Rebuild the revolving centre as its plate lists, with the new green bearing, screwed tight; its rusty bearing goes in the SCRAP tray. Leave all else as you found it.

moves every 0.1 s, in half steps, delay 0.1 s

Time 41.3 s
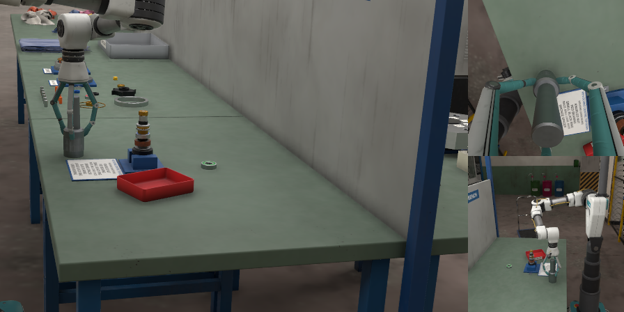C515 R397633776500600500589500455047t500471698i527515698m475515698e451537709

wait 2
R498500500t500521494i470482489m528482489
R498498500500502500500t500499500i500500501m500500501
Ri501500500m499501500
R500498500500504500500t500499500i501501500m499501500
Ri501501500m499501500
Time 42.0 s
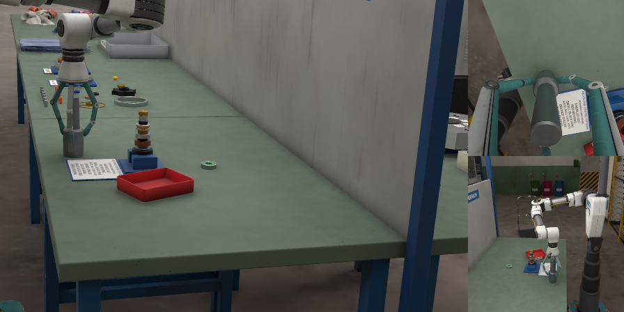C515 R397633776500600500589500454052t500467698i529516699m473516699e451537709

R498494502500508500500t500499500i501501500m499501500
R498476502500538500500t500494500i505503500m494503500
R498452502500572500500t500492501i505503500
R498418502500598500500t500495501
R498392500500608498500t500499501m498501501
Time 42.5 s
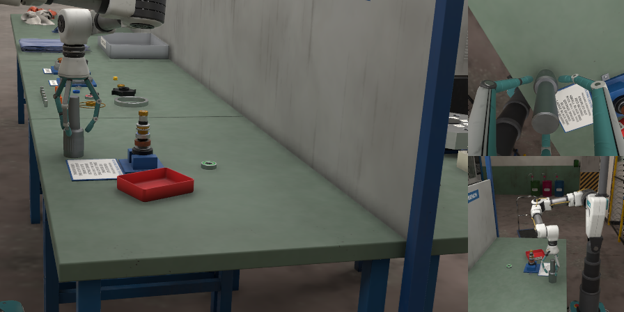C515 R398628776500600500574500433065t500460699i533519699m467519699e451536708

R498372502500610498500
R500368498500612500500i501501500
R526384488500612500500
R557410474498612500500
R589444459498612500500
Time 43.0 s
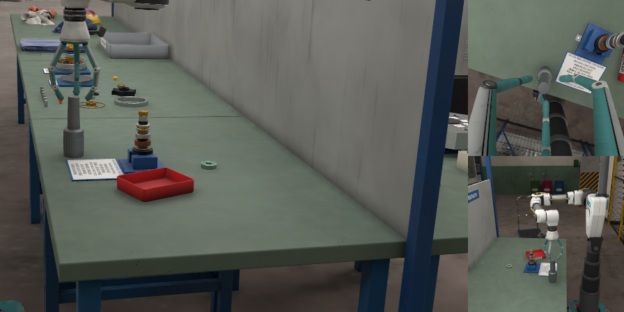C515 R400604775500600501504501400067t500460699i534520699m466520700e453525705

R611472450498612500500
R620490445500612500500
R624496444500612500500
R626498444500612500500e517494389
R626500444500612500500
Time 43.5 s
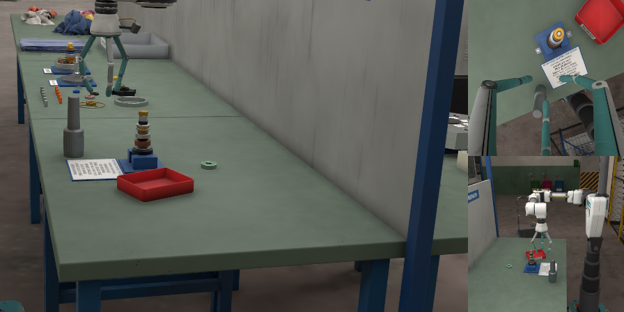C515 R424599764500600500430500429067t500460699i535520699m466520700e459522685

R620502446498612500500
R609504452498612500500
R578514465498610498500
R548526479500604498500
R519524493500574498500
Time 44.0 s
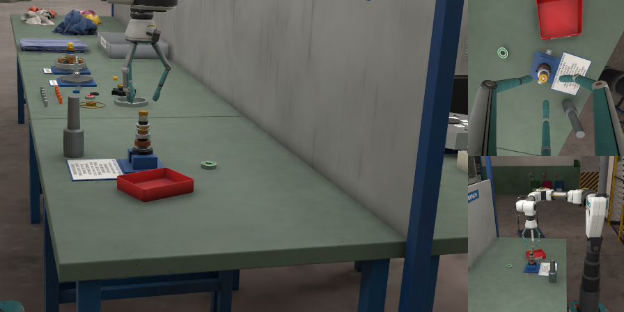C515 R446600754500600500400500501067t500460699i535520699m466520700e460522667

R506514499500542498500
hold
hold
hold
hold
R496506501500536500500t500505500i496498501m505497500
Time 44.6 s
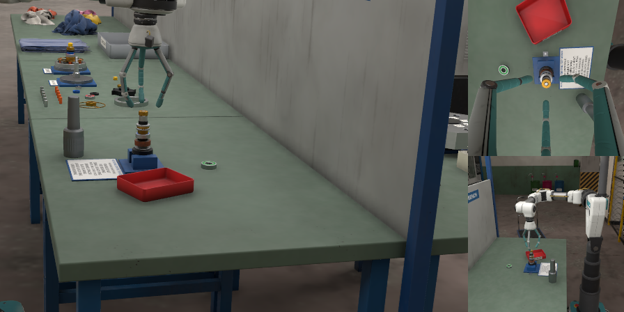C515 R448603753500600500404500527067t500460699i535520699m466520700e460524666

R496514501500574500500t500511500i491495501m510494500
R496522501500602500500t500512500i490494500m511494500
R498524502500612500500t500502500i497498499m503498499e499514496
R498524502500614500500t500506499i491495498m509495498e499514496
R498522500500608500500t500501500i499500500m501500500e498514498
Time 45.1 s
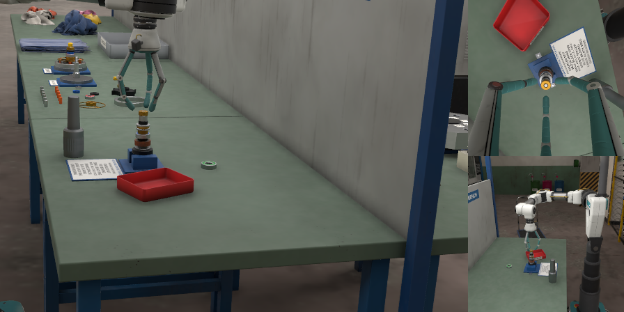C515 R448606753500600500427500569044t500471699i525515699m476514700e460526666

R496516499500578500500t500505499i495497499m505497499e500508498
Rt500500501i501500501m498501501e500504498
R498500502500516500500t500502500i497498500m503498500
Rt500499501i501501501m498501501
hold
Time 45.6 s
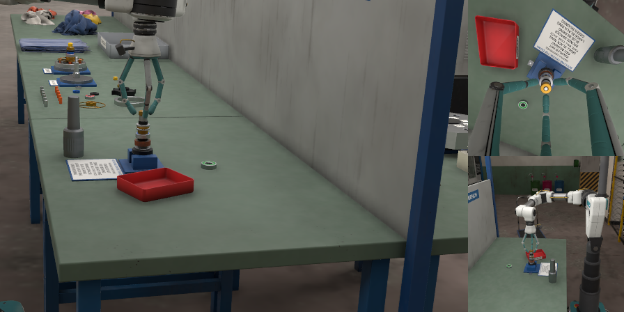C515 R448610753500600500470500595036t500475699i521512699m479512699e460527666

hold
Rt500506500i495497500m505497500
Rt500512500i490494500m510494500
Rt500504500i498499500m502499500
Rt500507498i492495498m508495498
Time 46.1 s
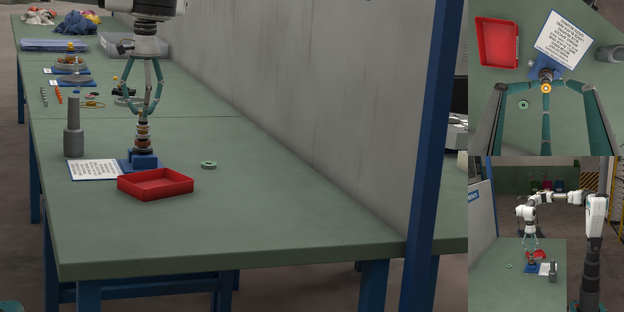C515 R448609753500600500470500595022t500482700i515509700m485509700e460527666

Rt500513495i484491494m516491494
Rt500521493i475485490m525485490
R496498501500494500500
R496498501500484500500i477486490
R496498501500472500500i477485490m523488490
R496496501500464500500t500517494i480486491m521491491
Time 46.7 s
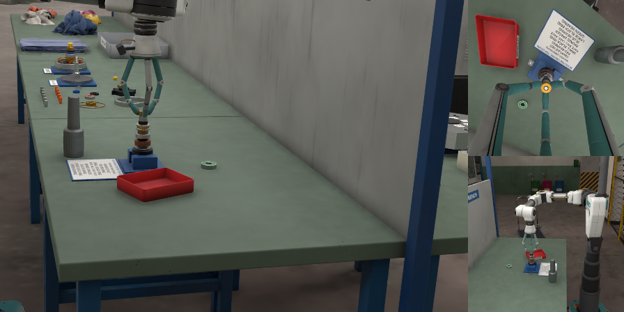C515 R448609753500600500467500594018t500485699i513509699m486506699e460527666

R496496501500458500500t500512496i486487494m517494494
R498496502500452500500
R498496502500442500500m518493494
R498496502500426500500t500515495i484486493m521493492
R498498502500406498500t500517494i482485491m524492490
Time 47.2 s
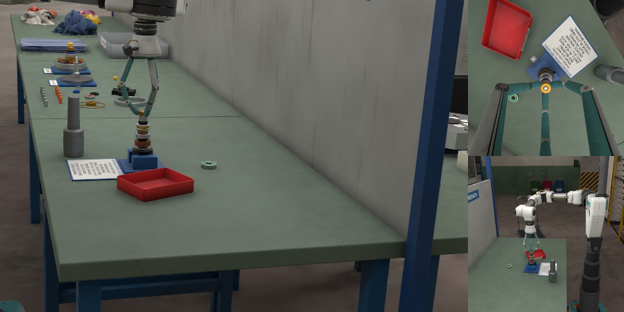C515 R448609753500600500440500580018t500484699i513509699m486506699e460527666

R498498502500388498500t500518494i480484491m525491490
R498496502500374500500i479485490m524489490
R496496501498368500500i477486490m523487490e500490498
R496496501498364500500
R496496501500364500500
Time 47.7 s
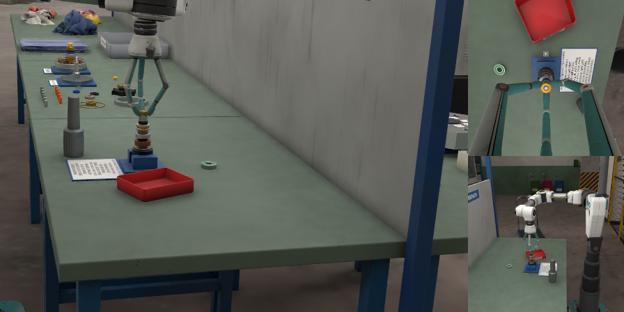C515 R448609753500600500401500514018t500485699i514507699m487508699e460527666

R498498500500364500500
R498496500500364500500
R498496502500362500500
R498496502500362500500
R498496502500364500500e501492496
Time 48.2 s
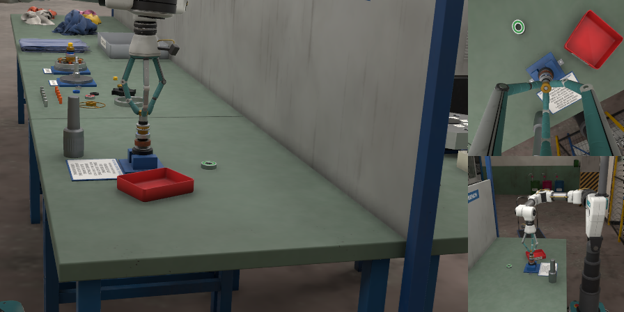C515 R448609753500600500433500425018t500485699i514508699m487508699e460526666

R498496502500364500500
R498496502500364500500
R498496502500364500500
R498496502502364500500
R498496502502364500500
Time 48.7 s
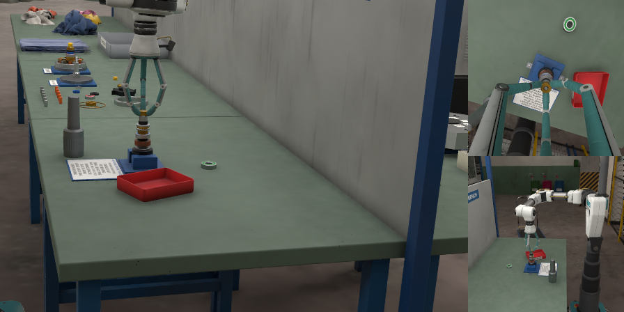C515 R448609753500600499525499403018t500485699i513508699m487508699e460525667

R498496502500364500500e500492498
R498496502500362500500
R498496502500362500500
R498496502500364500500
R498496502500364500500
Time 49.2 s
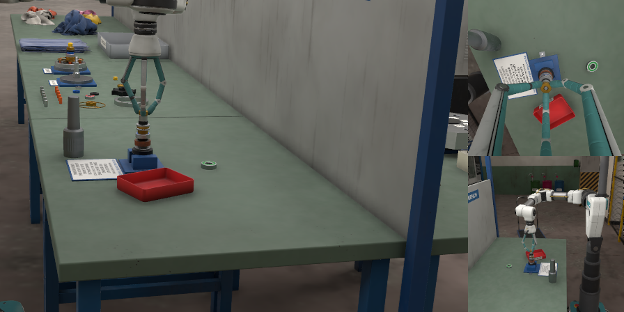C515 R448609753500600500594500467018t500485699i513508699m487508699e460524667

R496498501500364500500
R496496501500364500500e500492500
R498496502500364500500
R498496502500364500500
R498496502500362500500
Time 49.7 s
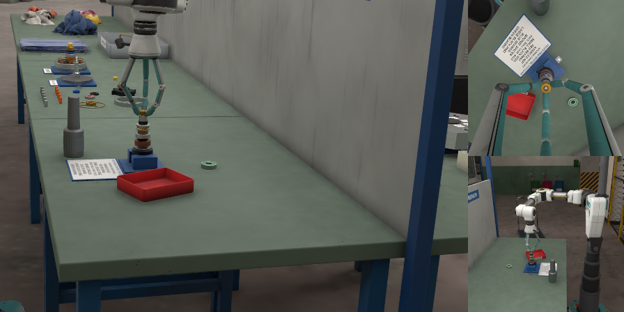C515 R448609753500600500580500560018t500485699i513508699m487508699e460523667

R496496501500386500500
R496496501500428500500
hold
hold
hold
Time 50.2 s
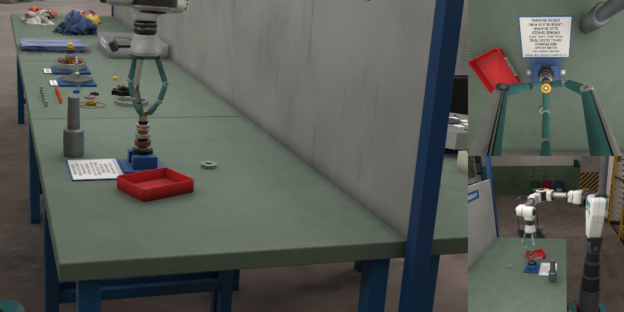C515 R448609753500600500523500597018t500485699i513508699m487508699e460523666

hold
Rt500513496i483489493m519491493
R498498502500502500500t500504499i494496498m506497498
R498498502500508498500t500499500i501500500m499500500
R498498502500516498500t500499500i501500500m499501500
R498498502500538500500t500499500i501501500m499501500
R498498502500564500500t500498500i502501500m499501500
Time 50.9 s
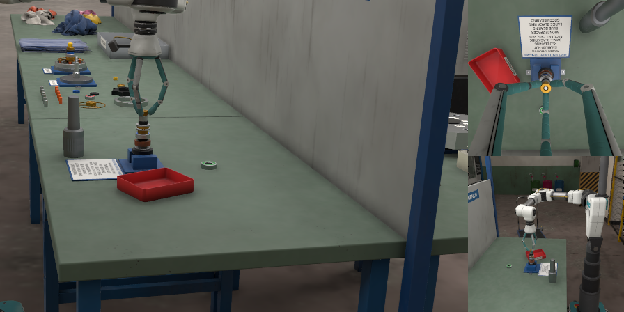C515 R448609753500600500525500597022t500482699i515509699m485508699e460523666

R498498502500596500500t500496500i504503500m496502500
R498498500500620500500t500495500i504502500m496502500
R496498499500636500500t500497500m497502500
R496498499500642500500e500498500
R496498499500644500500
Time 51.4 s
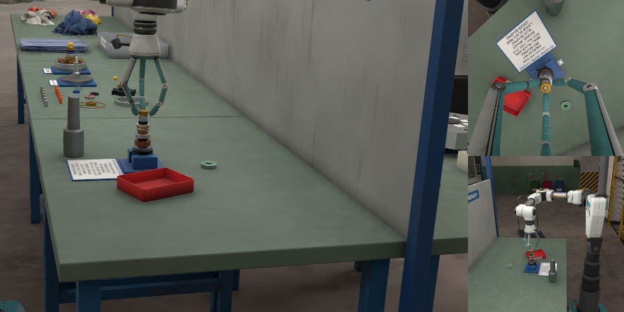C515 R448609753500600500580500560032t500477699i519511699m480511699e460524666

R498498502500644500500
R498496502500644500500
R498498502500646500500
R498498502500646500500
R498498502500646500500
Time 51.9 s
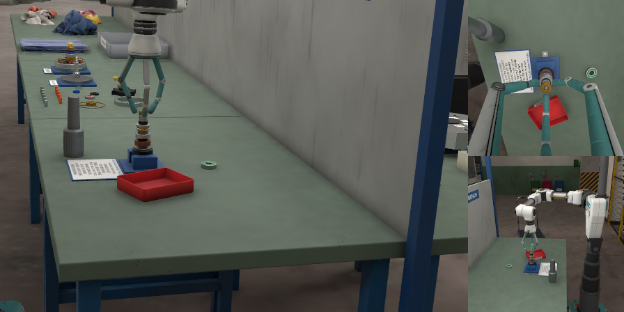C515 R448609753500600500592500462033t500477699i520511699m480511699e461524666

R498498502500644500500e499502494
R498498500500644500500
R498498502500644500500
R496500501500646500500
R498498502500646500500e500500498
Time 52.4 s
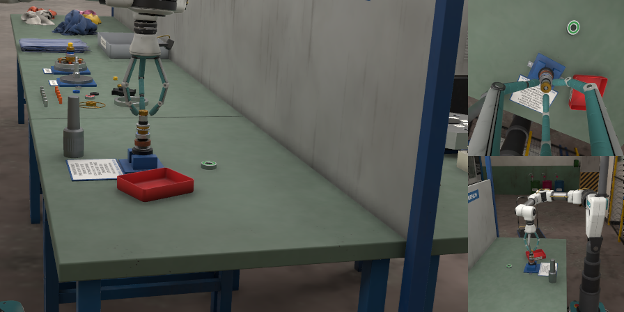C515 R448609753500600500513500401033t500477699i520511699m480511699e460525666

R498498502500646498500
R498498502500644500500
R496498501500644500500
R496498499500644500500
R498498500498646500500
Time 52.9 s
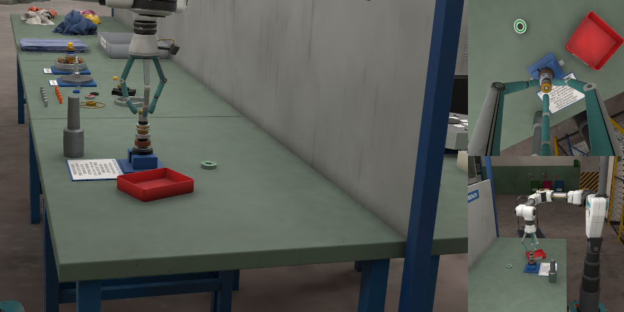C515 R448609753500600500421500439033t500477699i520511699m480511699e460525666

R498498502500646500500
R498498502500646500500e500498500
R498498502500644500500
R498498500500644500500
R498498502500644500500
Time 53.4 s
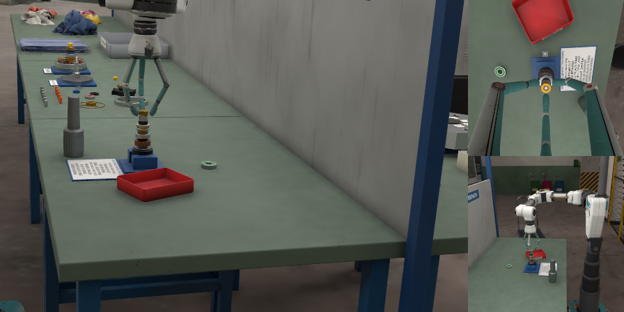C515 R448609753500600500407500537033t500477699i520511699m480511699e460526666

R498498502500638500500
R498498502500600500500
hold
hold
hold
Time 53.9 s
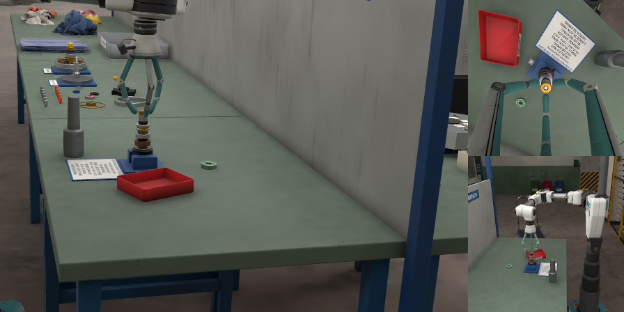C515 R448609753500600500465500594033t500477699i520511699m480511699e460527666

hold
hold
Rt500505500i496498500m505497500
R496498501500498500500t500510500m509495500
R496498501500492500500t500504500i496498500m504498500
R496498501500484500500i496498500m504498500
